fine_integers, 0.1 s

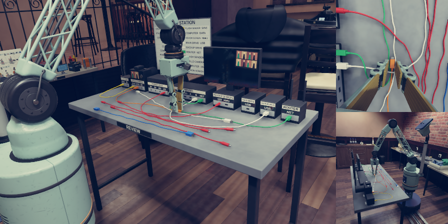R 654 -71 28, 0 0 -100, -100 10 0, 21. Base. Camera -251 -874 466, 67 65 -36, 67 -74 -8
65403,-7128,2807,21094,-23248,49,2096,0,0,0

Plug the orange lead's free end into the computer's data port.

65411,-7122,2788,21089,-23245,48,0,-1,-1,1
